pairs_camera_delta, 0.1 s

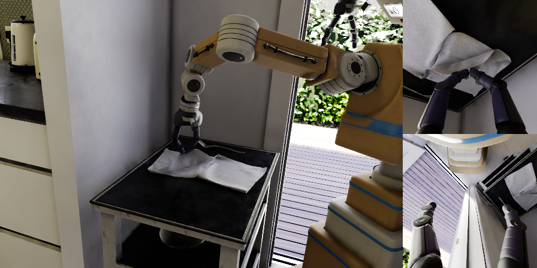R 477 -310 1134, -5 94 34, -91 10 -41, 126, tips 0 -74 146, 0 74 147. L -56 49 1093, -13 87 47, -94 5 -35, 0, tips 0 8 147, 0 -8 148. Camera 1182, 5 -94 -34

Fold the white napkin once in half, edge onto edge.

R: position x=+0 y=+0 z=+0 | L: position x=-10 y=-10 z=+17 rotation rx=+1.2 ry=-8.5 rz=-2.3 thumb thumb_x=+0 thumb_y=-9 thumb_z=-4 index index_x=+0 index_y=+12 index_z=-5
